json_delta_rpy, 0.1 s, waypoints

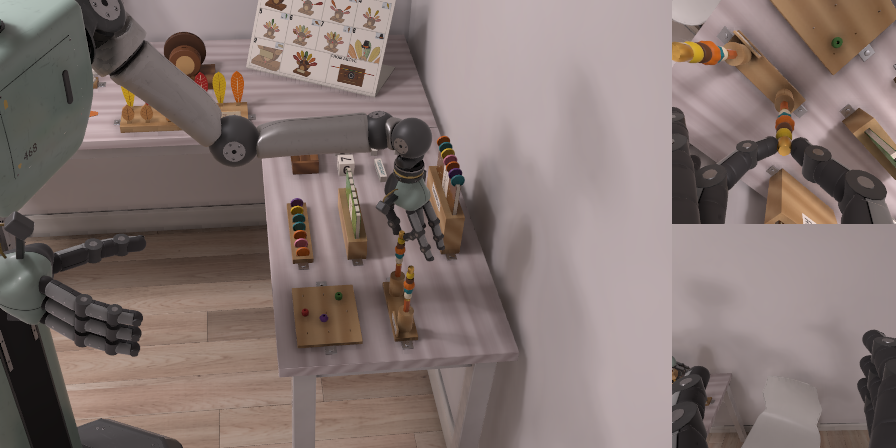R 476 -345 651, 89 43 -18, 44 -90 2, 126, tips 0 -75 145, 23 74 147, 0 74 147, -23 74 147. L 640 389 188, 0 0 -100, -91 41 0, 8, tips 0 14 145, 23 -88 141, 0 -12 146, -23 -81 144. Base. Camera 899 -936 1334, -22 73 -64, 95 31 3

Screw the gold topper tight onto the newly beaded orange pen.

{"right": {"position": {"x": 0.1, "y": -0.3, "z": 0.2}, "rotation": {"roll": 0.0, "pitch": -0.1, "yaw": 0.0}}, "left": {"rotation": {"roll": 0.0, "pitch": 0.1, "yaw": -3.5}, "grip": 0.07, "thumb": {"thumb_x": 0.0, "thumb_y": 0.8, "thumb_z": -0.1}, "index": {"index_x": 0.0, "index_y": -1.2, "index_z": -0.5}, "middle": {"middle_x": 0.0, "middle_y": -0.8, "middle_z": -0.1}, "ring": {"ring_x": 0.0, "ring_y": 0.1, "ring_z": 0.1}}, "base": {"forward": 0.2, "left": -0.3, "turn_left": 0.0}}
